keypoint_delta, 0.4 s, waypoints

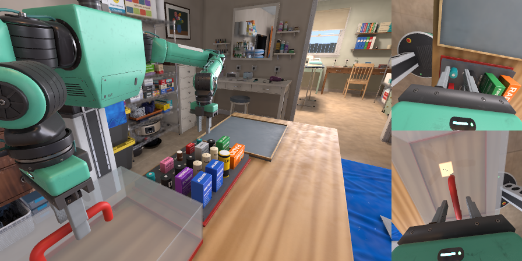R -203 252 224, 0 100 1, -84 0 54, 46. L 32 323 773, 0 100 0, 84 0 -54, 34. Camera 608, 0 39 92, 100 1 0

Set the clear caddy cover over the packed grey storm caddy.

R499523501470500518532501478 L558447567499500500500500500
